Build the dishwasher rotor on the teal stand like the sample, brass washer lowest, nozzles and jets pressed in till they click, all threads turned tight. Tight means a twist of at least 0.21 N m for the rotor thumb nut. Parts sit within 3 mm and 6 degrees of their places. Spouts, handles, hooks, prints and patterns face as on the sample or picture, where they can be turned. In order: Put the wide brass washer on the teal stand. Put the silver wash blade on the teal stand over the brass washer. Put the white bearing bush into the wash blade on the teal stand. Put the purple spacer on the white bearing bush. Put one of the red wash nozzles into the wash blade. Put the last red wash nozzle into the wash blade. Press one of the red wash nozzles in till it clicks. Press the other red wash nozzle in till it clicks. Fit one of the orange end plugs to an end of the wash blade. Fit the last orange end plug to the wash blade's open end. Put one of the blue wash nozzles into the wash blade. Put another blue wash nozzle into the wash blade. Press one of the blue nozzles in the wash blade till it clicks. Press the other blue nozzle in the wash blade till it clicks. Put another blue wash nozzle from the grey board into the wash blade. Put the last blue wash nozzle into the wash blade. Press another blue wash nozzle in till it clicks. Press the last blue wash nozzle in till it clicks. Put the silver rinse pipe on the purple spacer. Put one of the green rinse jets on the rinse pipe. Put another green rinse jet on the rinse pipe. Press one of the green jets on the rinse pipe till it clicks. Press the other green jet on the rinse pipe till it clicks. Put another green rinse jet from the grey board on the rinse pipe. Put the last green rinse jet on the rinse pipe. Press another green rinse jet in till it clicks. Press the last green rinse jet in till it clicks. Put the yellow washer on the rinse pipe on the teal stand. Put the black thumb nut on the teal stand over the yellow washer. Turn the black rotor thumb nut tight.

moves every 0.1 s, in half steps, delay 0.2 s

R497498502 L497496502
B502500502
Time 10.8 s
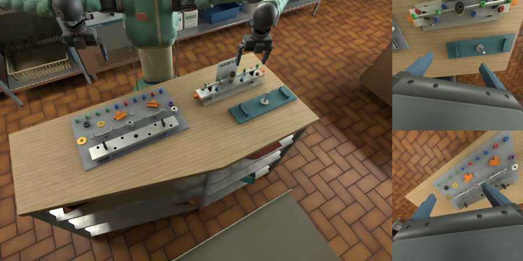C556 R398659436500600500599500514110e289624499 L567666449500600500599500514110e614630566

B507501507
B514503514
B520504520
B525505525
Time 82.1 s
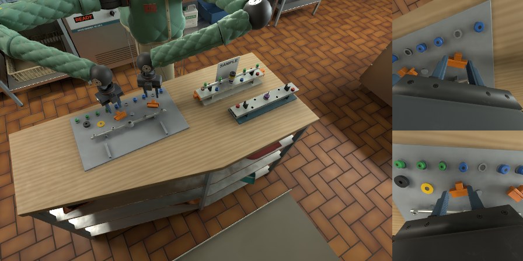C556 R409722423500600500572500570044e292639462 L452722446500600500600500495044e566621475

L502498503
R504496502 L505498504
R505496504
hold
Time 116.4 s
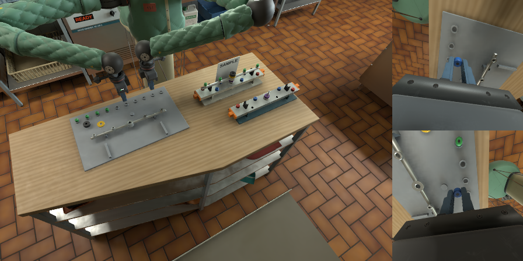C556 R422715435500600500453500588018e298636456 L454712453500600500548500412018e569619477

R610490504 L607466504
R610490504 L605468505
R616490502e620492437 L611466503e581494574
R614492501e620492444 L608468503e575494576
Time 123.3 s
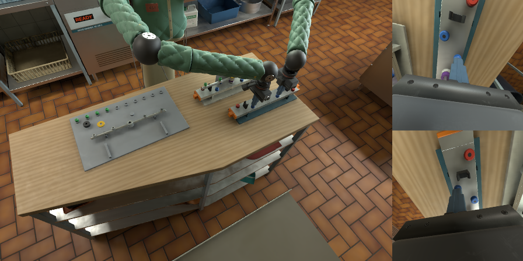C556 R582717433500600501453499588000e456637435 L618717452501600499547499412000e640634575

R497522502 L498522501
R498528501 L497528502
R498536501 L498534501
R498534501 L498534501
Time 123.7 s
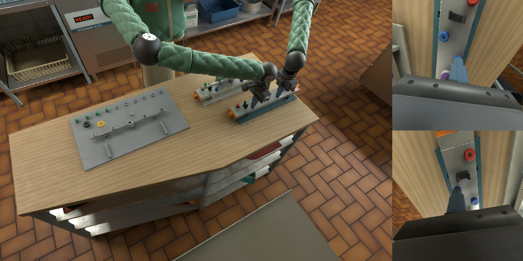C556 R582718433500600501453499588000e456639435 L618718452501600499547499412000e640635575

hold
hold
R498504501 L498504501e497496490
R493476500501498502540 L502478503
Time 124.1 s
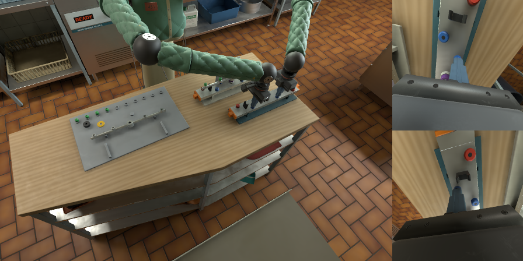C556 R582719433500600500453500588000e457640435 L618719453501600498547498412000e640635574

R472446496500500500540 L524454512
R446426494499500498540e457462479 L548436525500500500500
R411442490499500498540e430464469 L569440537
R392474487500500500529 L580460538500500500500
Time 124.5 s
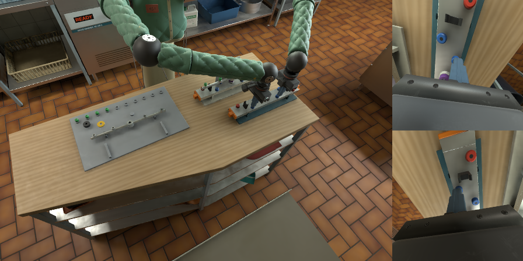C556 R581716432499600501452499588003e455638434 L621717452500600500547500412000e640634576

R384498480 L593486539
R391508476e413508469 L599498534e502510516
R391512476e411506473 L602506535e501506512
R391508480e412506478 L598504535
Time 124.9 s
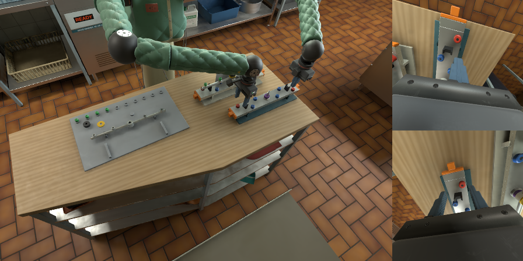C556 R560708430500600500452500588054e434631426 L638708460500600499547499412000e641634586

R387506481e407506481 L597502538
R384504480e407508484 L595498539
R390504481e410508489 L591500537
R389506480e408508493 L590502536
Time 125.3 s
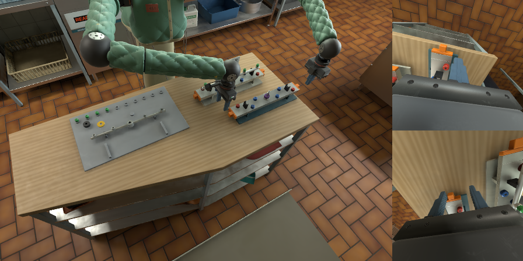C556 R537711425500600500453500588054e411630420 L661710467500600500548500412000e641636593

R387508478e403510496 L576504529
R387506478e404508501 L554500520
R389504480e409508504 L527498510
R389504480e407510508
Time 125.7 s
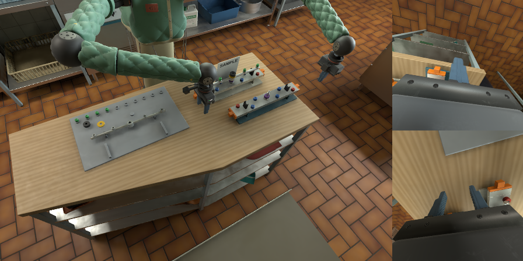C556 R513712420500600500452500588054e389630419 L679711474500600500548500412000e641637595

R387504481e405510512 L497496502
R387506481e410510516
R389506480e408510520
R391506480500498500500e413510524
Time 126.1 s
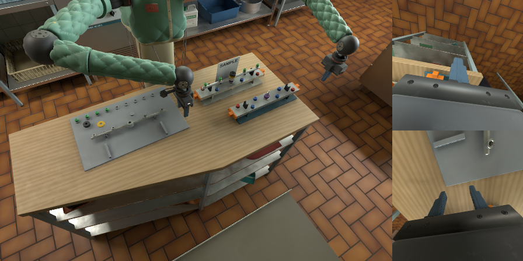C556 R490714416500600500452500588054e366630422 L683711476500600500548500412000e641637595

R391506480e416514527
R390506481e412510532
R389504480
R390504481
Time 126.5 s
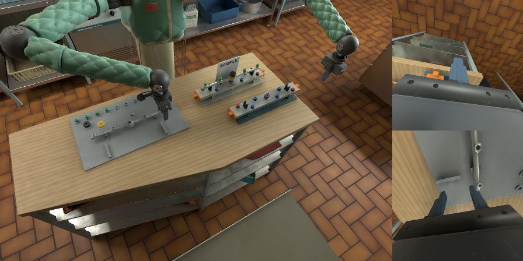C556 R466715412500600500452500588054e343632428 L683711476500600500548500412000e641637595

R391504480
R394506481e431510541
R412504485e448506533
R436502490e465508523
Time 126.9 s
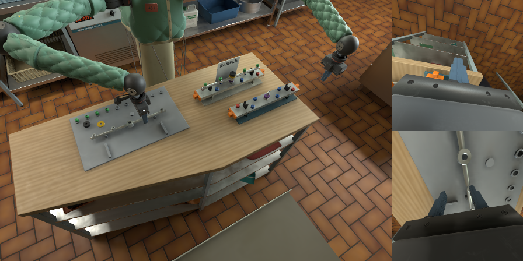C556 R443717407500600500452500588054e322634438 L683711476500600500548500412000e641637595

R465502496e489504508
Re503500498
hold
R498496501
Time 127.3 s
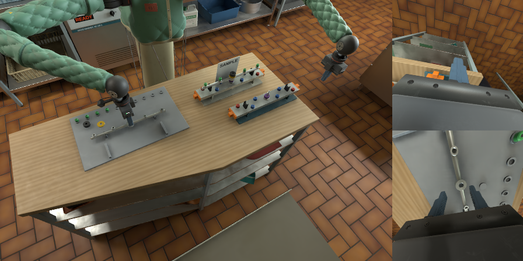C556 R429718405500600500452500588054e312635445 L683711476500600500548500412000e641637595

hold
L497494502
R498498501 L498494504
L498494504
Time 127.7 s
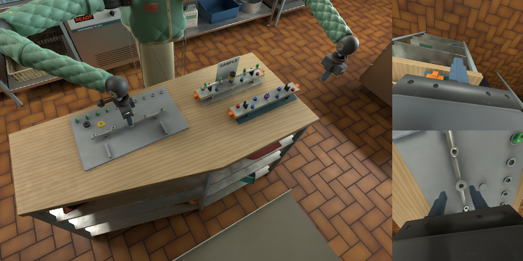C556 R429718405500600500452500588054e311635445 L683711475500600500548500412000e641637595

hold
hold
R497522502
R496546505
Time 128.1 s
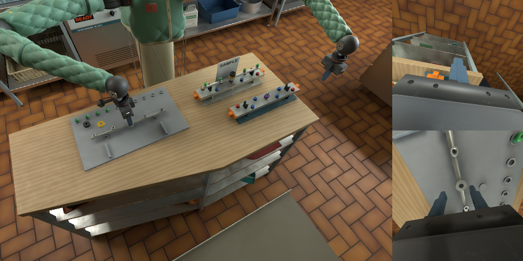C556 R429718405500600500452500588054e312635445 L683711476500600500548500412000e641637595

R495558506500502500500
R498550504
R498532504
R497516502
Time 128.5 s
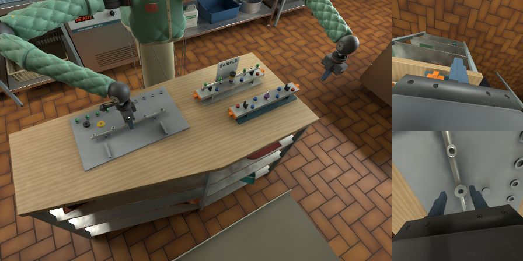C556 R429727405500600501452499588054e312638444 L683711476500600500548500412000e641637595

hold
hold
R498498501500500500460
R498498501500500500460
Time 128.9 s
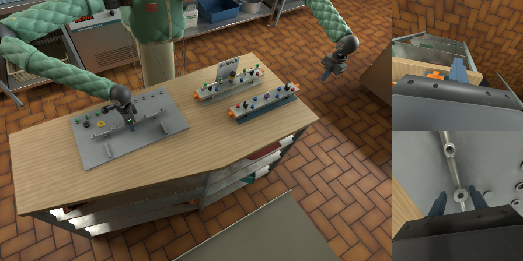C556 R429731406500600500453499588054e313640444 L683711476500600500548500412000e641637595

R498498501500500500460
R499498498499500498490 L498496501
R499498498499500498490
R499498498500500500490
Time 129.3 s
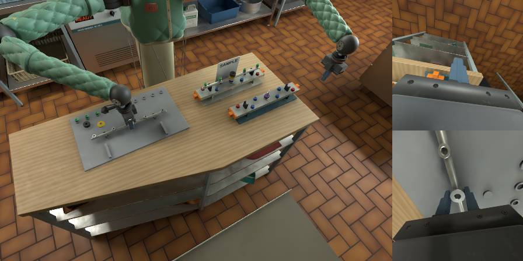C556 R429731406499600500452499588031e313640444 L683711476500600500548500412000e641637595

hold
hold
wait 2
R499472498 L470490510500500500540
R502444499e508478497 L440486519
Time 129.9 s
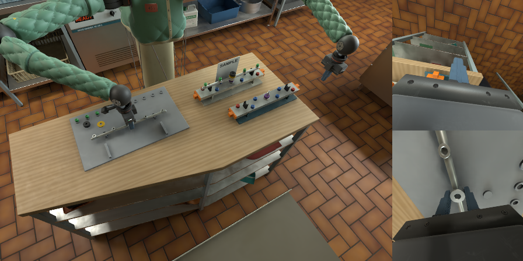C556 R429731406499600501452499588031e313640444 L683711476500600500548500412000e641637595

R520430507e519470489 L412480529
R546434516e538474475 L399478534
R576454523e570480457 L392478535
R599476527e592486446 L387482535
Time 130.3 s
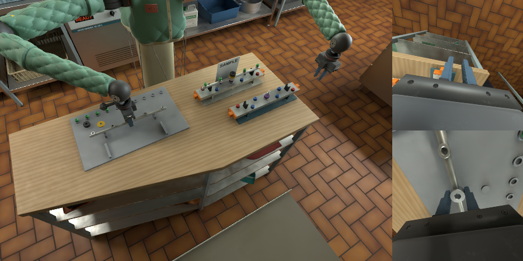C556 R431722406500600500453500588031e313637444 L672709479500600500548500412032e641639602

R607490528e600494444 L389482534
R606488527e600492450 L390478533
R604488528e605494453 L390478536
R604486531e610496457 L387478538
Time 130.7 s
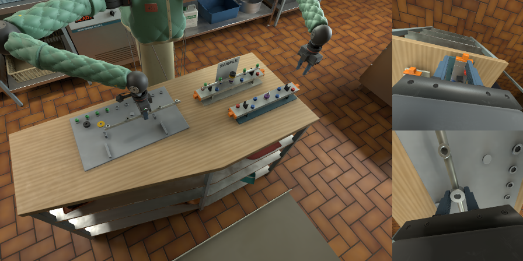C556 R450716411499600500453499588031e329633434 L650705487501600500548499412040e640640613

R601486530e606498462 L388478537
R603486529e610496467 L387478535
R607488528e612500470 L388478532
R607488528e616502475 L393480533
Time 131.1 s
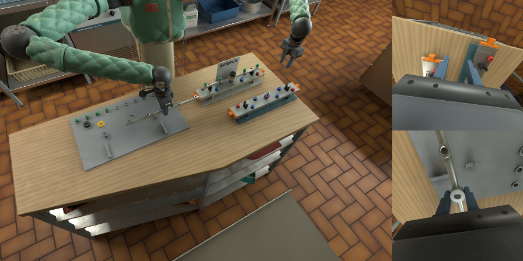C556 R473714417499600500453499588031e350631426 L627702494501600500548499412040e639642621

R604488528e612502480 L411482528
R603488529e615504485 L434486521
R603486529e615502491 L461492511
R603488529e614502496
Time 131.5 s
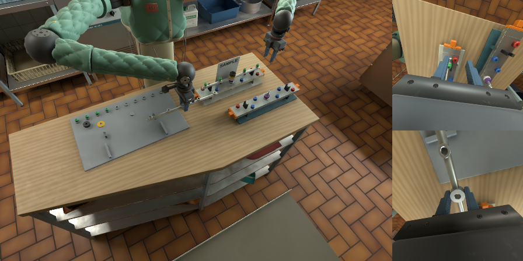C556 R496712422499600501453499588031e373629420 L605698501501600500548499412040e638643623

R606486529e614504501
R606486529e617510504
R606486529e613508509
R603486529e612508515
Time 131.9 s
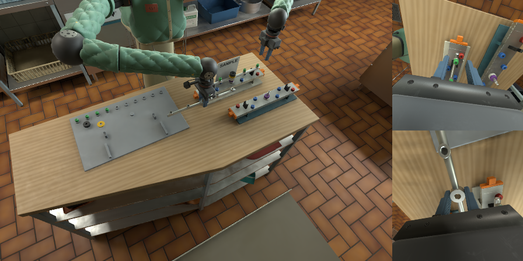C556 R520710428499600501453499588031e396629419 L601698502500600500548500412040e638643623

R603486529e613512519
R604486531e614514524
R604486531e613512529 L497496502
R603486529e612512535
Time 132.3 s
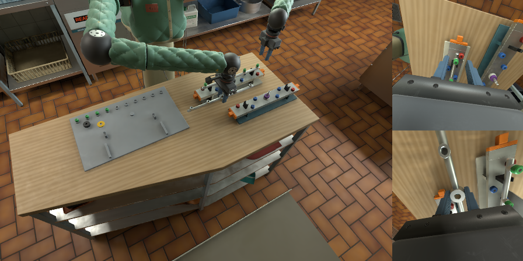C556 R543708434499600501453499588031e419629422 L601698502500600500548500412040e639643623

R603486526e613516539
R604486528499500498500e615518545
R606486529e615516552
R606488529e614522558
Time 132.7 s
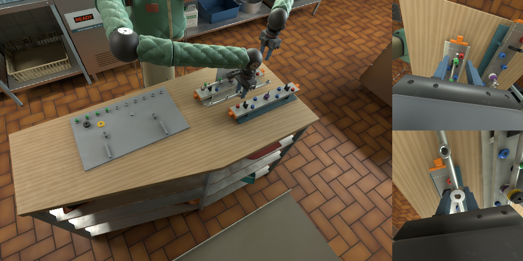C556 R566706440499600501452499588031e441630428 L601697502500600500548500412040e638643623

R603486529e610522563
R599486527e609524569
R581488523e592520564
R557490518
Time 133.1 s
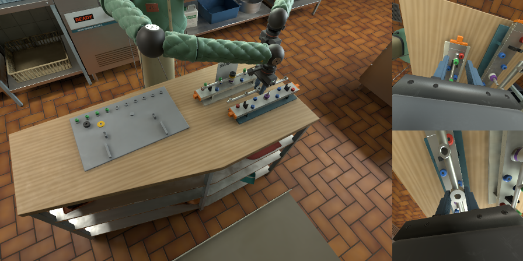C556 R589704446499600501453499588031e463632439 L601697502500600500548500412040e639642623

R528492507
hold
hold
hold
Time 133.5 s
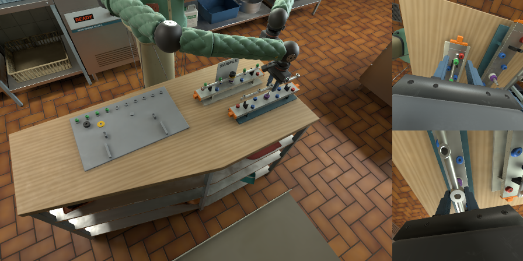C556 R603703449499600500453499588031e476633448 L601698502500600500548500412040e639642622

hold
hold
R500496503 L498498501
L498498501
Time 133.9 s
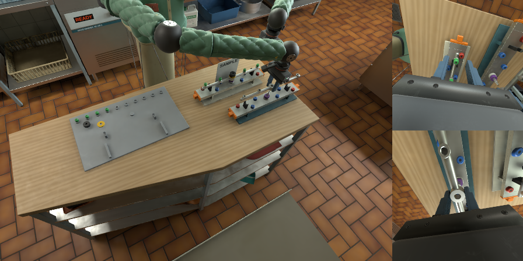C556 R603703449500600500453500588031e476633448 L601697502500600500548500412040e639642622

R497494502 L497498500
hold
hold
hold
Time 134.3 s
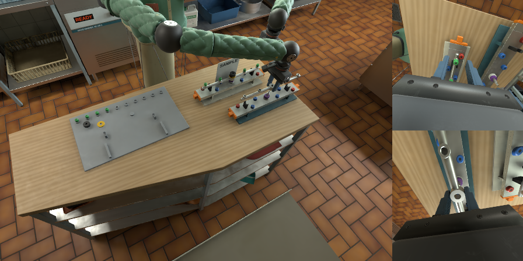C556 R603703449500600500453500588031e476633448 L601698502500600500548500412040e639642622

R497514502
R495532504
R495542504
R496538501
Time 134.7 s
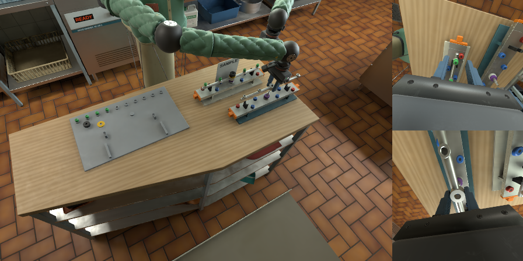C556 R603704449500600500453500588031e476634448 L601698502500600500548500412040e639642622

R497530502e515524514
R497524502
R497518502
R496514501
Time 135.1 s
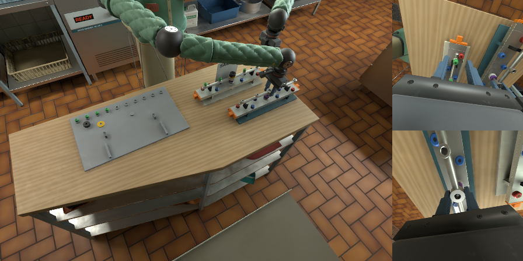C556 R603713450500600500453500588031e476639448 L601698502500600500548500412040e639642622

R496506501
hold
hold
hold
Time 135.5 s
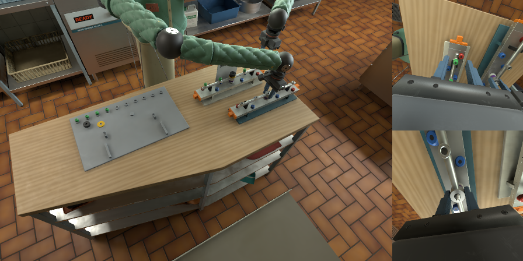C556 R603717450500600500453500588031e477641448 L601698502500600500548500412040e639642622

hold
hold
R496496501
hold
hold
R496498501500500500515
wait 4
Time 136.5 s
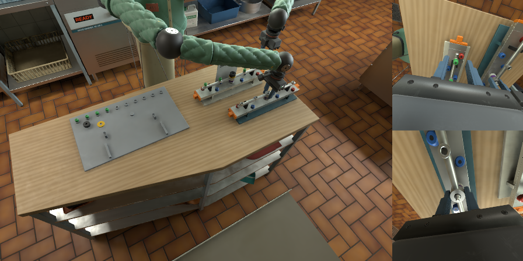C556 R603717450500600500453500588032e476641448 L601698502500600500548500412040e639642622

R498496501
hold
hold
hold
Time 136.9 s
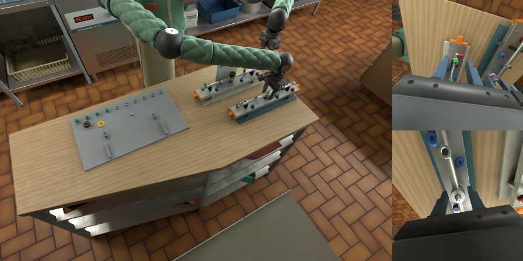C556 R602717450500600500453500588046e476641448 L601698502500600500548500412040e639642622

R496468501
R490442500499500498494
R462440495e479470485
R430454492 L493494500
R402472485 L471486491
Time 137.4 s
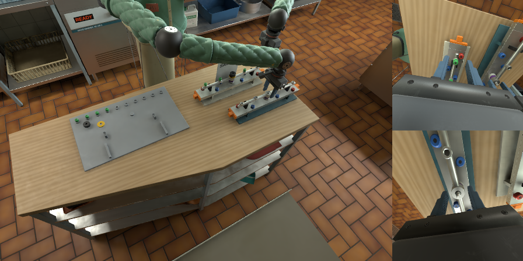C556 R602712449500600500453500588046e475638447 L601698502500600500548500412040e639642622

R391490483e418494448 L445478483
R387498481e416494452 L420468472
R384500483e414494456 L404462466
R385504485e411504459 L395466465
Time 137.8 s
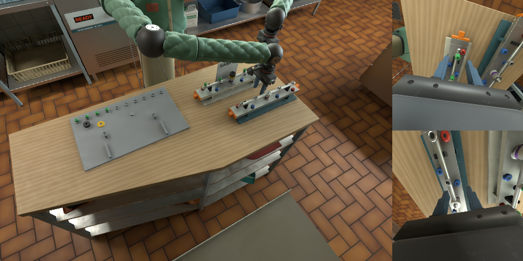C556 R584706447501600499453501588040e458632436 L596696500500600500548500412040e639640618

R385506485e411506463 L391474466
R387506484501500502500e409506467 L391482463
R387506484e411502473 L391490463
R385506482e405506475 L389494462
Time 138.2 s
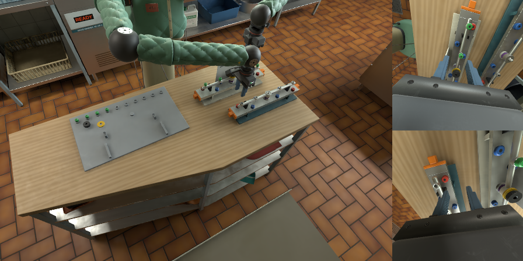C556 R560707443501600499453501588040e435629426 L574689493500600500548500412040e641631599

R387506484e403506479 L389498462
R387504484e404504483 L390498461
R387506484e405506488 L391500463
R387506484e403508492 L391502466
